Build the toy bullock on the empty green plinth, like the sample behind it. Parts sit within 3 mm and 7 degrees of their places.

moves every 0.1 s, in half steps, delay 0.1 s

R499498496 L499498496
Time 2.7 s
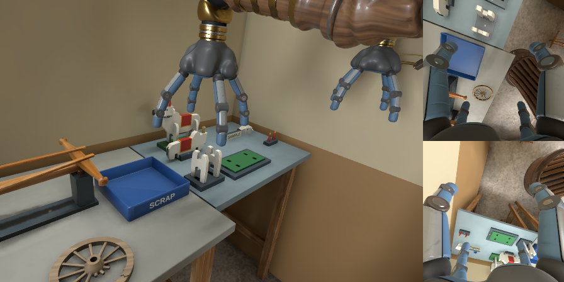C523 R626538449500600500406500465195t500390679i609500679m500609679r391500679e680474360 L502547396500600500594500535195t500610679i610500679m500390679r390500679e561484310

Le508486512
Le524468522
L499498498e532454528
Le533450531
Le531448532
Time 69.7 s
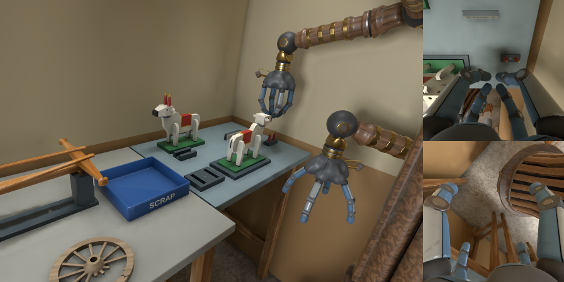C523 R604620428501600500437500422195t500390679i609500679m500609679r391500679e701560393 L576573516500600500499500600018t500520678i519500678m500482678r480500678e639468439

L514548531e477530520
L514554531e476536518
L513558527e476538516
L511560522e475540514
L507556515e476538512
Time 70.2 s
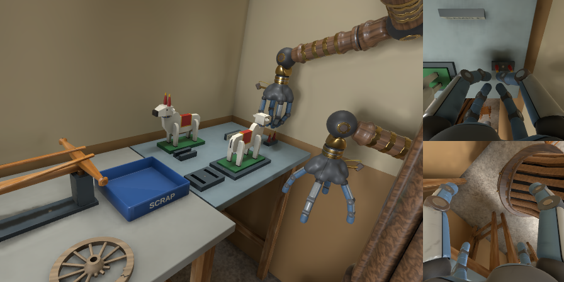C523 R604620428501600500437500422195t500390679i609500679m500609679r391500679e701560393 L580589524500600499499501600022t500521679i520500679m500480679r479500679e634476443

L502552508e480536509
L501540502
L499526498
L499510498
hold
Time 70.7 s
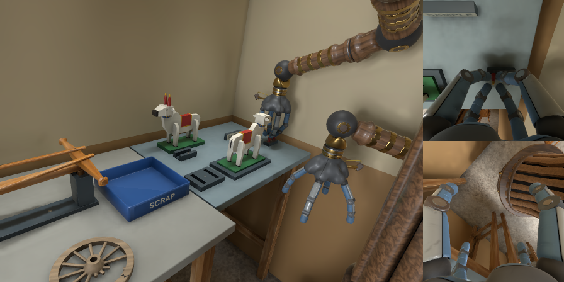C523 R604620428501600500437500422195t500390679i609500679m500609679r391500679e701560393 L581597525500600500499500600022t500521679i520500679m500480679r479500679e631483444

hold
hold
L499500498
Lt500497500i498500500m500503500r502500500
Lt500495500i496500500m500505500r504500500
Li495500500m500505500r505500500
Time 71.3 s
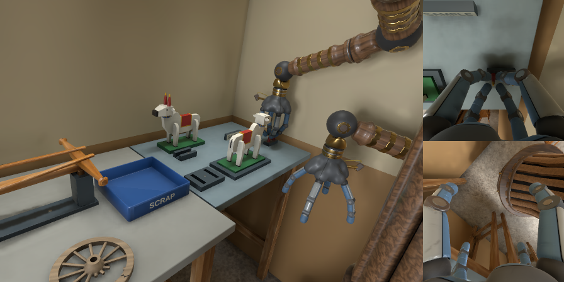C523 R604620428501600500437500422195t500390679i609500679m500609679r391500679e701560393 L581597525500600500499500600019t500520679i520500679m500481679r480500679e631483444

Lt500495500i495500500m500506500r505500500
Lt500495500i495500500m500506500r505500500
Lt500495500i495500500m500506500r505500500
Lt500495500i495500500m500506499r505500500
Lt500499500i494500500m500502499r506500500
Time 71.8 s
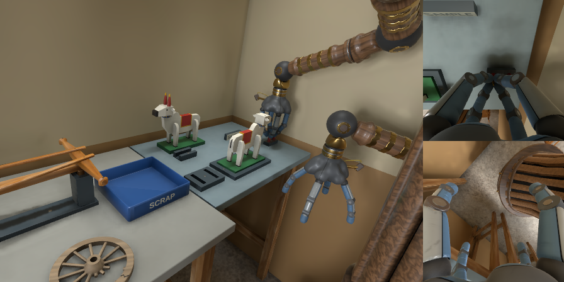C523 R604620428501600500437500422195t500390679i609500679m500609679r391500679e701560393 L581597525500600500499500600005t500513679i513500679m500488680r486500679e631483444

Lt500500499i496500499r507500499
Lt500497499m500504498r503500498
Lt500493497i492500495m500509495r507500495
Lt500494497i493500495m500508496r506500495
Lt500496498i494500496r505500497
Lm501507497
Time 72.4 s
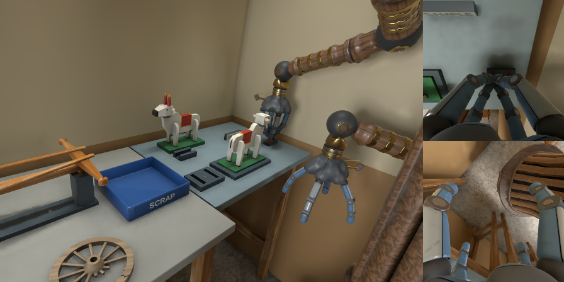C523 R604620428501600500437500422195t500390679i609500679m500609679r391500679e701560393 L581597525500600500499500600003t500511679i511500679m500489679r489500679e631483444

L499496498
L499488498
L499476498
L497454497
L496432493e513460500
L493414483e521448493
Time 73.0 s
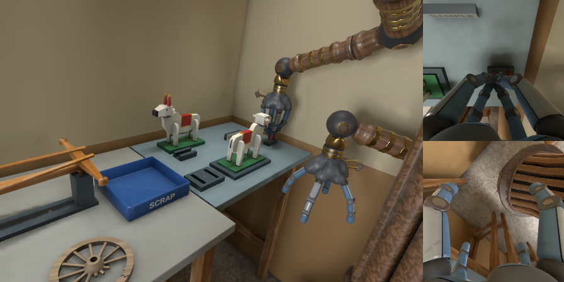C523 R604620428501600500437500422195t500390679i609500679m500609679r391500679e700560393 L580590524500600500499500600003t500512680i511500679m500489680r488500679e634477443

L489406472e522446491
L481406460t500495497i493500497r506500497e522446489
L476410451m501508496e522448484
L471418442t500494497i492500496e519452486
L469426434e519456481
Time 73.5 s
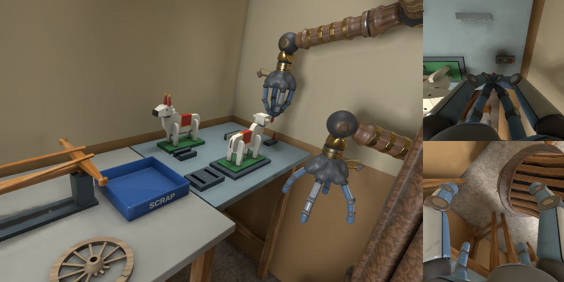C523 R604620428501600500437500422195t500390679i609500679m500609679r391500679e700561393 L576564513500600501499499600002t500511679i511500680m500489680r489500679e641461438

L462432428e517460482
L462440422e517464482
Re500502500 L459450417e513472483
L459456419e510474486
L461474424e506484492
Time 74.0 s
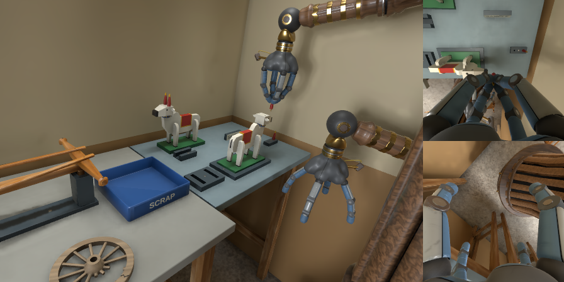C523 R604620428501600500437500422195t500390679i609500679m500609679r391500679e700560393 L567549494500600501499499600002t500511679i511500680m500489680r489500679e646451431

L467484435e504492494
L473500450e500504500
L483512466e499508503
L490516482
L496514493
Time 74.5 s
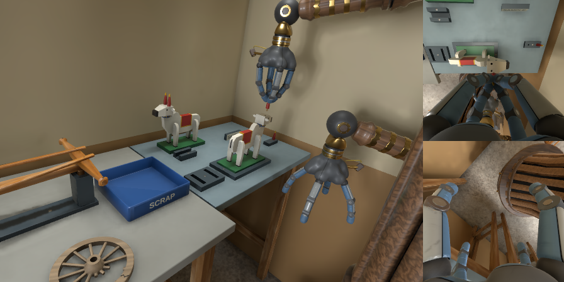C523 R604620428501600500437500422195t500390679i609500679m500609679r391500679e700561393 L560548481500600501499499600002t500511679i511500680m500489680r489500679e647451430

L497510499
hold
hold
L499498496
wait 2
L499500498
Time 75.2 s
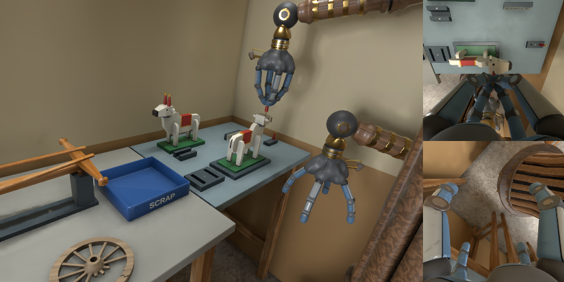C523 R604620428501600500437500422195t500390679i609500679m500609679r391500679e700561393 L560550481500600500499500600002t500511679i511500680m500489680r489500679e647452431

L499502498498500501500
L499504498
L497508497
L497510497
L499510498
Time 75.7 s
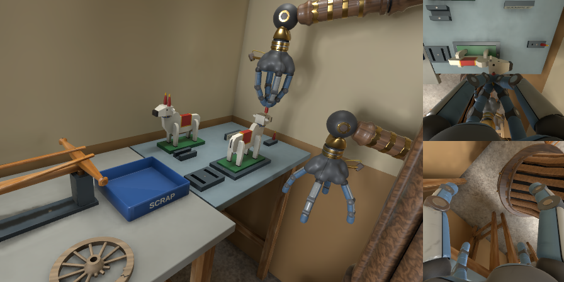C523 R604620428501600500437500422195t500390679i609500679m500609679r391500679e700561393 L560552481499600499499501600002t500511679i511500680m500489680r489500679e647453431

L499510498
L499510498
L499508498
L499504498
hold
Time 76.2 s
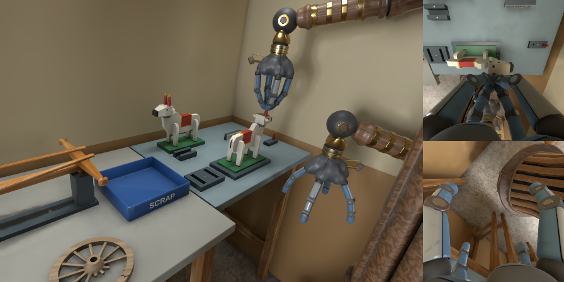C523 R604620428501600500437500422195t500390679i609500679m500609679r391500679e700561393 L560554481499600499499501600004t500512680i512500680m500489680r488500679e647455431

hold
Lt500496498i495501497m500506497r504500498
Lt500499499i499500499m500501499r501500499
Lt500501500i501500500m500499500r499500500
Lt500502500i501500500m500498500r498500500
Lt500502500i502500500m500498500r498500500
Lt500503500i503500500m500497500r497500500
Lt500506500i507500500m500493500r494500500
Lt500506499m500493499
hold
Li502500500
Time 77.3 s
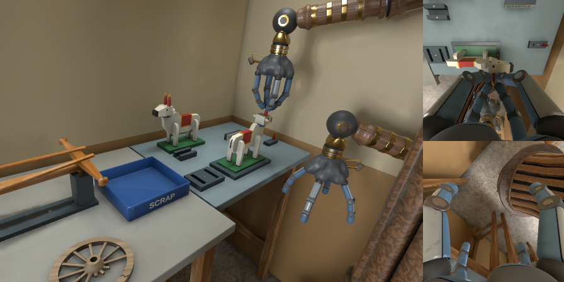C523 R604620428501600500437500422195t500390679i609500679m500609679r391500679e700561393 L560554481499600499499501600019t500520679i519500679m500481679r481500679e647455431

L497496497m500499500
L497486499
L501476502
L507464508
L512462519
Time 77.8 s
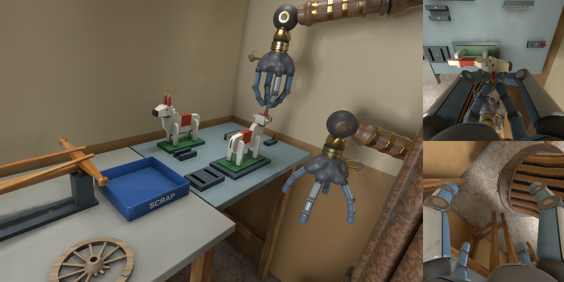C523 R604620428501600500437500422195t500390679i609500679m500609679r391500679e700561393 L561549482499600499499501600021t500520679i520500679m500480679r481500679e647452430

L521478539e499486503
L532500559i501500500m500499500r498500500e491498511
L538522572e492516513
L541538577502500499500e490530516
L541548577e485536519
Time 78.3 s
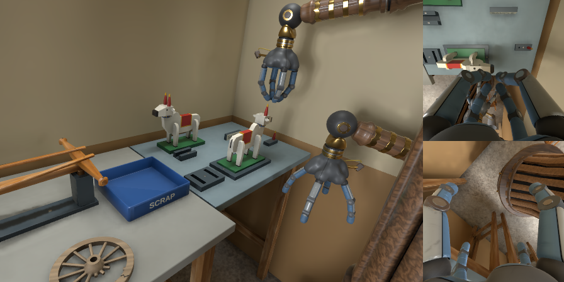C523 R604620428501600500437500422195t500390679i609500679m500609679r391500679e700560393 L570551498499600499499501600021t500520679i520500679m500479679r479500679e646453432

L540556573e479538526
L539560569e477542526
L538562568e476544524
L535568564e471546528
L534574560e467550529
